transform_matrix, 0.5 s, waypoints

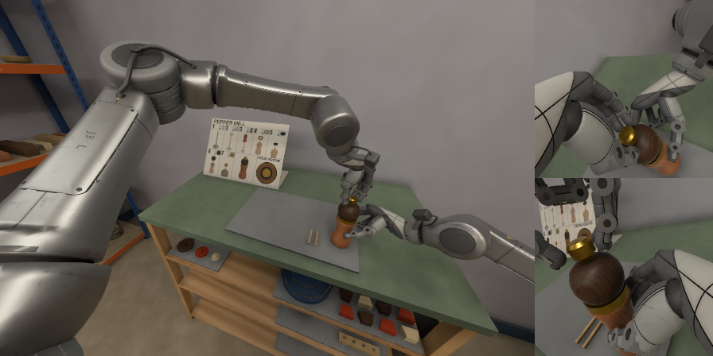R 576 -86 71, -13 80 -58, 99 16 0, 37, tips 14 24 134, 26 76 135, 7 77 135, -11 46 60. L 575 -80 178, -1 0 -100, -75 66 0, 28, tips 15 -29 134, 26 -73 135, 7 -73 135, -11 -44 68. Base. Head 17 30. Camera 142 26 461, 83 25 -50, 28 -96 0
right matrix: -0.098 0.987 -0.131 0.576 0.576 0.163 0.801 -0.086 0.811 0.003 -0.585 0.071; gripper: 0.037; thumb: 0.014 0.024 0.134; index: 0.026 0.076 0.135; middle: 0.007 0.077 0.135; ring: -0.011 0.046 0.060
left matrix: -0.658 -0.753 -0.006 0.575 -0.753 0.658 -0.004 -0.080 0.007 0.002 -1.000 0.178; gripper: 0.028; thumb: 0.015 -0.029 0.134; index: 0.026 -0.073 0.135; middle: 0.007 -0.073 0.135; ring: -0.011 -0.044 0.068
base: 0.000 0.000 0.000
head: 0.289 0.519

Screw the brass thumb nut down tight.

right matrix: -0.096 0.987 -0.131 0.576 0.578 0.163 0.800 -0.087 0.810 0.001 -0.586 0.066; gripper: 0.022; thumb: 0.016 0.057 0.124; index: 0.024 0.059 0.130; middle: 0.006 0.060 0.129
left matrix: 0.300 -0.954 0.001 0.575 -0.954 -0.300 -0.003 -0.084 0.003 0.000 -1.000 0.179; index: 0.025 -0.073 0.135; middle: 0.007 -0.073 0.136; ring: -0.011 -0.044 0.071
